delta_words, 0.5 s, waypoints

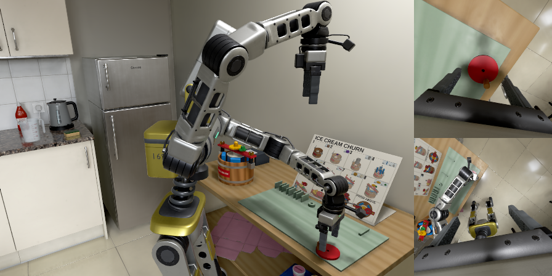R 283 137 804, 0 100 0, -18 0 -98, 110. L 410 652 854, 0 100 0, -70 0 -72, 94. Base. Camera 712, -1 30 95, 100 2 0

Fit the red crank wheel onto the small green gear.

R right 0 L down 38 away 1 B500500500
